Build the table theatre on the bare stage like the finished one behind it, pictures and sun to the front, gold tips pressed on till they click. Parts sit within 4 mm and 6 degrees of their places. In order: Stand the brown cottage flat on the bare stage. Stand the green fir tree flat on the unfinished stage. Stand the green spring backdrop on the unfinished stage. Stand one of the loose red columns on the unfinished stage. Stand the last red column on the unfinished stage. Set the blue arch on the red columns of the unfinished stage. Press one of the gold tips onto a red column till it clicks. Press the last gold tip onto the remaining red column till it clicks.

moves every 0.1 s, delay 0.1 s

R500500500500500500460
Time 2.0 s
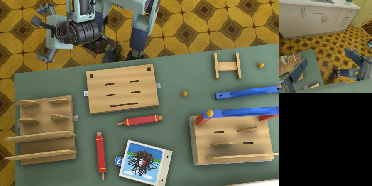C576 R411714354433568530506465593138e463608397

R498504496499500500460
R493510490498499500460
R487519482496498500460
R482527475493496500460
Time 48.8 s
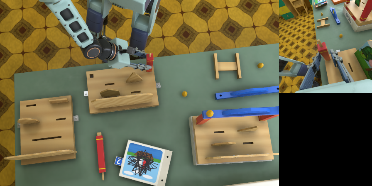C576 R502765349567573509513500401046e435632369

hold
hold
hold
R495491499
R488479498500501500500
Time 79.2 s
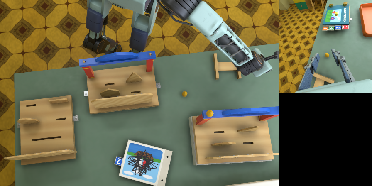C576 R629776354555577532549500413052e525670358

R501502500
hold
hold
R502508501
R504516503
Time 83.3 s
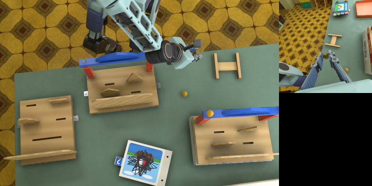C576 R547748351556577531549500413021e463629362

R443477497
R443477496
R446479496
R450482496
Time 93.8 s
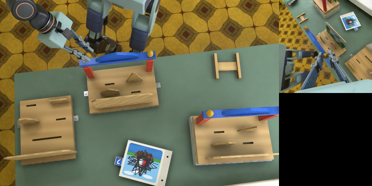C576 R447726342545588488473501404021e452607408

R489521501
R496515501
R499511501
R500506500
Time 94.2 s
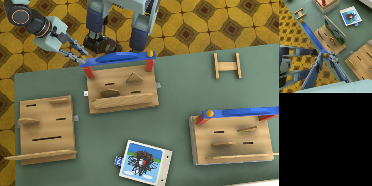C576 R443734342545589488473501404021e444610403

R500504499
hold
R500501500
hold
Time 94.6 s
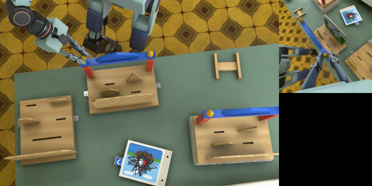C576 R443736342545589488473500404021e443610402

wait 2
R500501500
R500503500499500500500
R500505500
R500505501
R500505501
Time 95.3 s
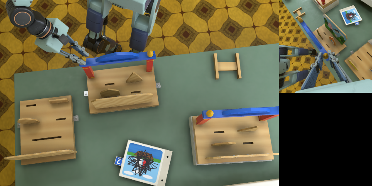C576 R443737342545588487473500404021e443611402

R500505500
R501506500
R501506500
R500505500
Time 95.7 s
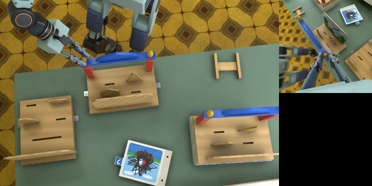C576 R443739342545588487473500404021e441611401

R500505500
R500506500
R500506500
hold
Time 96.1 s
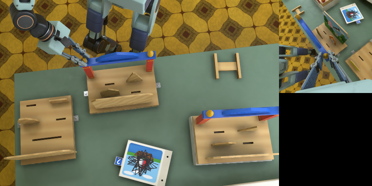C576 R443742342545588487473500404021e440612399

R500504500
hold
R500500500
hold
hold
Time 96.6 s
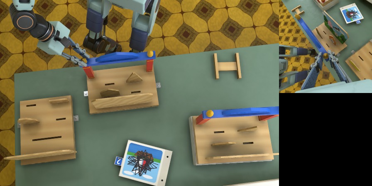C576 R443742342545588487473499404021e440612399

hold
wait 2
R500499500500500500520
R500497500
R499490500
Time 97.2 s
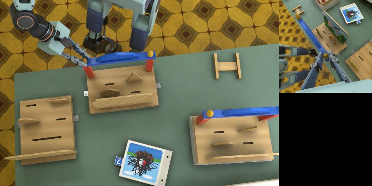C576 R443742342545588487473500404024e440612399

R498483501
R493473503
R487465504500500500540
R479461506500500500540
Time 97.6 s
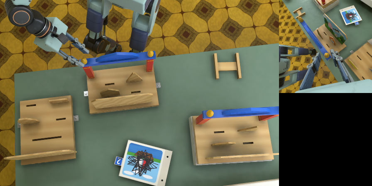C576 R441734343544589487473499404041e444610403

R474461507500500500536
R474465508
R476471507
R481480505
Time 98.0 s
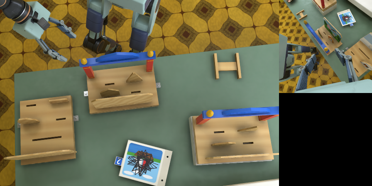C576 R430716346544589486472499404083e450607410

R487488503
R494494502
hold
hold
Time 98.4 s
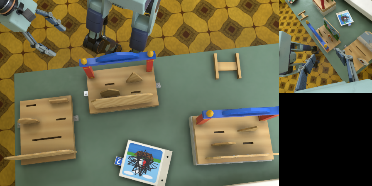C576 R425711348544589487473499404083e449607411

hold
hold
hold
hold
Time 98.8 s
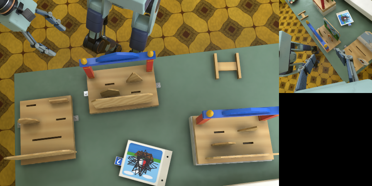C576 R425711348544589487473499404083e449607411

hold
hold
hold
hold
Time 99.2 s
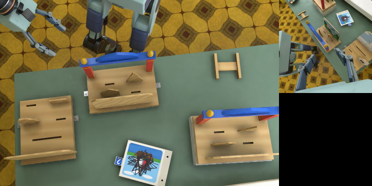C576 R425711348544589487473499404083e449607411

done
